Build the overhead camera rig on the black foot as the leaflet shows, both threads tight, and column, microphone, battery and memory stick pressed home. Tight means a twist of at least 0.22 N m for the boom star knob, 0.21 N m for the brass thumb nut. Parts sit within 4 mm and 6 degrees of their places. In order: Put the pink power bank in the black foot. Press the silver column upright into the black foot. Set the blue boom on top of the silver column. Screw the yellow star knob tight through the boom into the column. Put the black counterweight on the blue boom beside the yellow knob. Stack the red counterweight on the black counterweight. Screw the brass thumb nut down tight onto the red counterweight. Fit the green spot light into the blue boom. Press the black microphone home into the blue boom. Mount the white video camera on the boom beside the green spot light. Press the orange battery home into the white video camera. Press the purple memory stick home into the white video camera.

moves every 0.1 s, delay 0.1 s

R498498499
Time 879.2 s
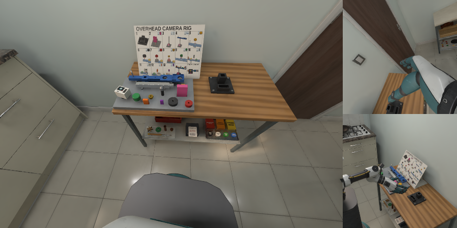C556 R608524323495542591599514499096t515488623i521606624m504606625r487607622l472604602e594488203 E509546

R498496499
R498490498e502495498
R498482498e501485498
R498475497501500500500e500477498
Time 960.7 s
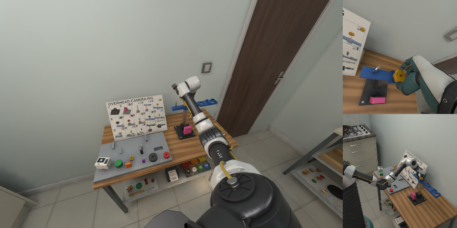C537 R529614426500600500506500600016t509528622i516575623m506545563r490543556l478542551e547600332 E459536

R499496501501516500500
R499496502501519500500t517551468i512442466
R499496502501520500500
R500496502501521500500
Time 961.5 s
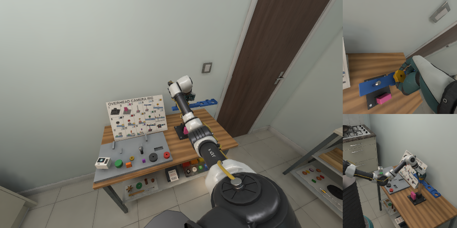C537 R529614427499600500545500589016t509529622i516575623m506545563r490543556l478542551e535600333 E459536

hold
R500498499500500500500
hold
hold
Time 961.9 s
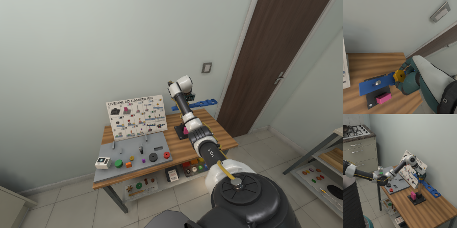C537 R529614427499600500544501590016t511529623i516575623m506545563r490543556l478542551e535600334 E459536

hold
Rt513534485i506459485
Rt502506499i500492499
Rt500499500i500502500
Rt501498499i500505500
Rt503492500i500509501m500500502r500499501l500499501
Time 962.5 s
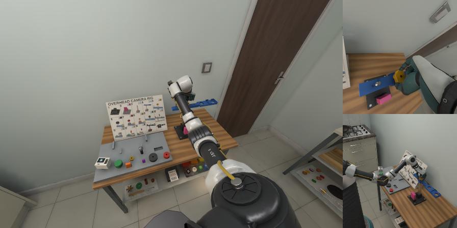C537 R529614427499600500544501590019t509526623i516575624m506545563r490543556l478542551e535600333 E459536

Rt505487500i500509501m500499505r500499502l500500503
Rt504489501i500503501m500498507r500498506l501498505
Rt502496501i499496501m500499507r500499504l500499503
Ri500494501m500500506r500497504l501498503
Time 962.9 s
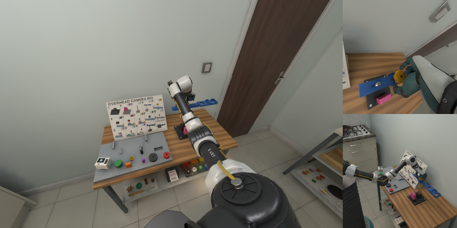C537 R529614427499600500545501589035t514514623i515585625m506544568r490542559l478541554e535600333 E459536

Rr500498503l501499503
Ri500498500r500499503l501499503
R500498498
Rr500501502l500500501
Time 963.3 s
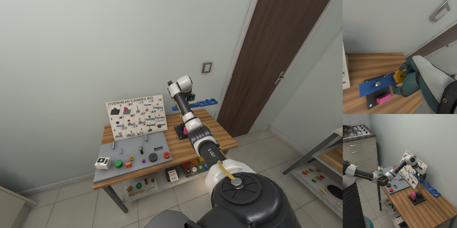C537 R529614427499600500545501589032t514514624i515579625m506544574r490539564l479539559e535600333 E459536

R500495498t501490500i500510500l500500501
R501487499501502500500
R502479499i500508500
R500474497502501500500t500497500
R497476489503500500500
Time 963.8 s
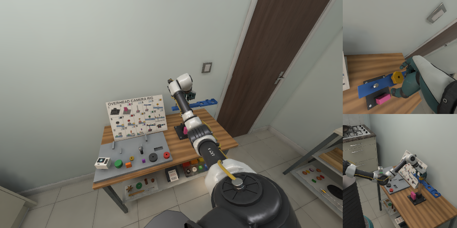C537 R529610427499600500546500589046t515505624i515588626m506544574r490540566l479539560e534598334 E459536

R491483474506500501500
R484495461507500502500
R478508454508500502500
R474517452508500502500
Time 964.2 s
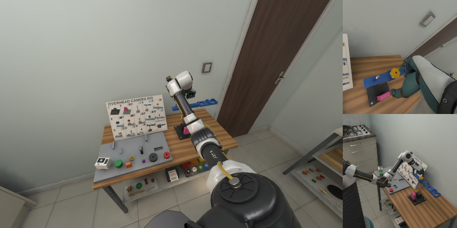C537 R525604418498600508547494588047t515504624i515589626m506544574r490540566l479539560e539603331 E459536

R471523453506500502500
R470525456505498503500
R470528458504493505500
R471528459505489508500
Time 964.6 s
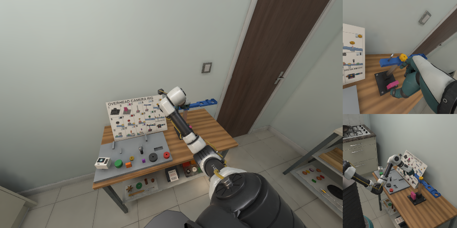C537 R516611402496598518547486587047t515504624i515589626m506544574r490540566l479539560e542619318 E459536

R472528461505487509500
R472530461504487510500
R470532462504487511500
R470532464503486511500
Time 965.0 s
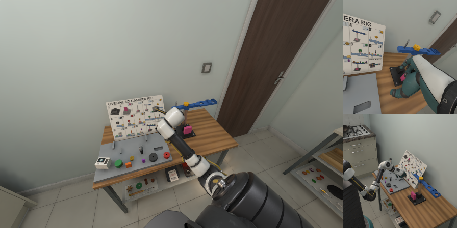C537 R502625384480595523532484593047t515504624i515589626m506544574r490540566l479539560e547631301 E459536

R471532466502486510500
R471534467500486510500
R471536468497487511500
R473536471495487510500
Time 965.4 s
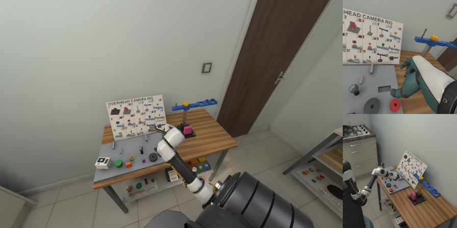C537 R489639369462590520516485598047t515504624i515589626m506544574r490540566l479539560e548639280 E459536

R476535476493489509500
R480532481493490508500
R485528486494492507500
R491522492496494505500
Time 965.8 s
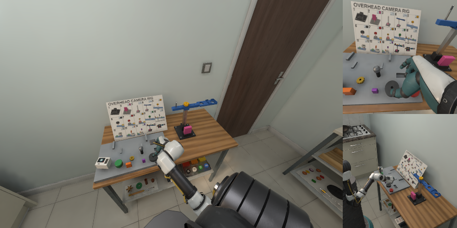C537 R478654358447585505501495600047t515504624i515589626m506544574r490540566l479539560e548640269 E459536

R496518496497496503500
R498513498498498502500
R499507499
hold
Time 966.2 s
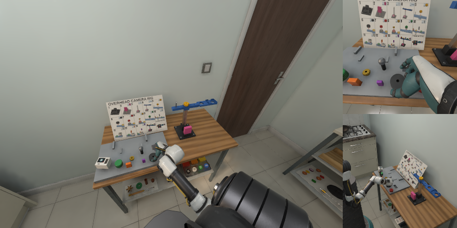C537 R476663356443582498495499600047t515504624i515589626m506544574r490540566l479539560e550640267 E459536

hold
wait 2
R499499500
R499499501
R499499501
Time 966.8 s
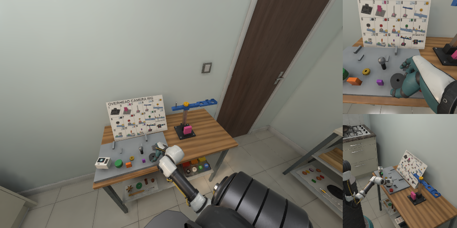C537 R476663356443582498495499600047t515504624i515589626m506544574r490540566l479539560e550640267 E459536

hold
hold
R499505499500499500500
R499511499
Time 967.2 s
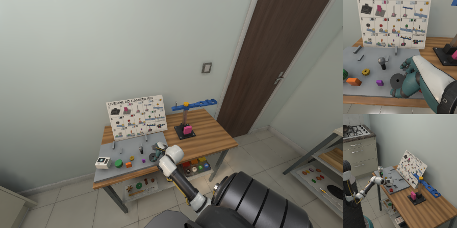C537 R475664356443582497495499600047t515504624i515589626m506544574r490540566l479539560e550640268 E459536

R500513499
R500511499
R499510499
R499508499
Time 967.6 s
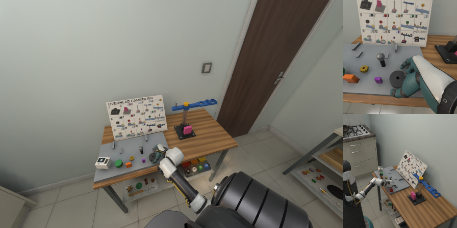C537 R476669356443582497494500600047t515504624i515589626m506544574r490540566l479539560e550640267 E459536

R499504499
hold
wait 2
Rt500506500i500496500
hold
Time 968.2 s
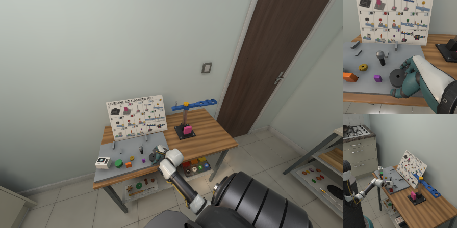C537 R475671356443582497494500600047t515504624i515589626m506544574r490540566l479539560e549640266 E459536

Rt500505500i500496500
Rt500505500i500496500
R500499500i500496500
Rt500504500i500496500
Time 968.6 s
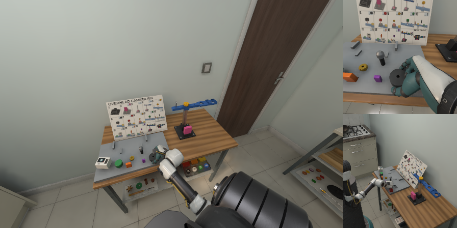C537 R475671356443582497494500600038t515511624i515584626m506544574r490540566l479539560e549640266 E459536

Rt500503500i500495500
Rt500503500i500495500
R499499499t500505500i500494500
Rt501519497i502482497m500500498r500500498l500501498
Rt503532493i504469492m500500497r500500497l501500497
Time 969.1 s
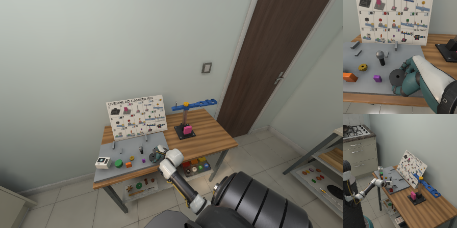C537 R476671356443582497494500600032t515514624i515579626m506544574r490540566l479539560e549640266 E459536

Rt503535491i504466490m500500497r500500497l501500497
R499496500t503537490i504464489m500500497r500500497l501501497
R499490500m500500497r500500497l501500498
R500483501500500500500t503537489m500500497r500500497l500500498
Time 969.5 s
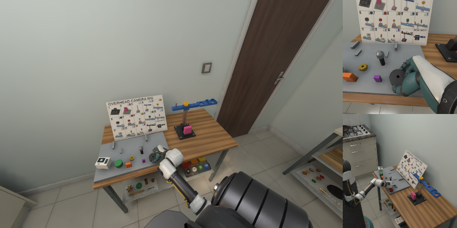C537 R476671356443582497494500600030t515515624i514578625m506544570r490540562l479540556e549640266 E459536

R501477502m500500497r500500497l500500498
R504472505
R507465510500500500500m500500497r500501498l500501498
R511459515500503500500
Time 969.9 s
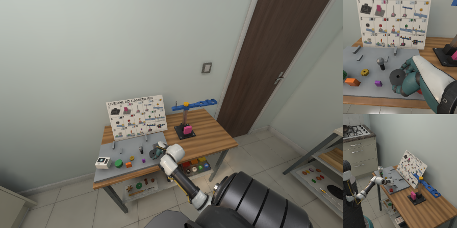C537 R477661358443582497494500600030t514516624i514578625m506544566r491540558l479540553e552640269 E459536

R515455520500508500500
R517453523500512500500m500501498r499501499l500501499
R518453525500513500500
R518455526500513500500
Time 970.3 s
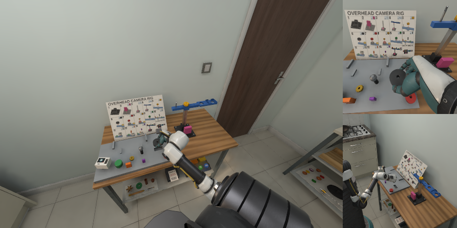C537 R483643367443582504507500600030t514516624i514578625m506544563r490541557l478541552e560635282 E459536

R519456528500513500500r500502499
R520457528500513499500
R520457530501514499500
R519459531501513500500
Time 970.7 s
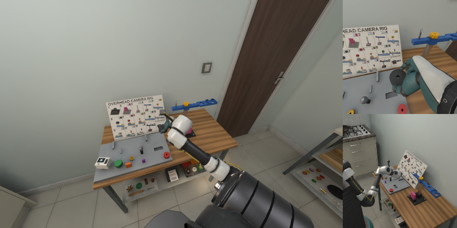C537 R492626379445582514526500597031t514516624i514578625m506545563r490543556l478542551e567624299 E459536

R520460532500513500500
R520461533500513500500
R520463534501513499500
R520464536501514499500
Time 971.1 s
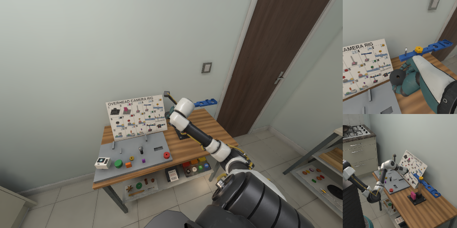C537 R501610394448582525544500590031t514516624i514578625m506545563r490543556l478541551e569613313 E459536

R519466537500514500500
R517470538500513500500
R515476537501511500500
R511486532501510499500
